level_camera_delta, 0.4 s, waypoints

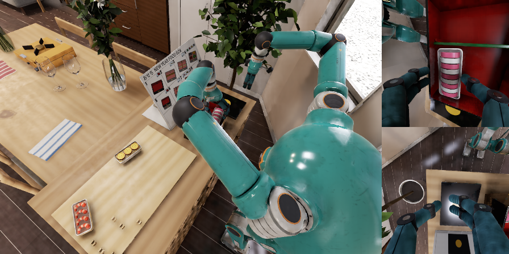R 324 633 773, 1 100 -1, -44 0 -90, 13, tips 0 -16 145, 12 15 147, -12 15 147. L 154 671 600, 33 93 -15, -84 36 41, 59, tips 0 39 145, 12 -38 147, -12 -38 147. Base. Camera 777, 4 79 61, 100 -4 0

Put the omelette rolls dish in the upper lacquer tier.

R500500500500500500499t500500500i500500500m500500500 L486460495500501501499t500499500i500501500m500500500 B500500500
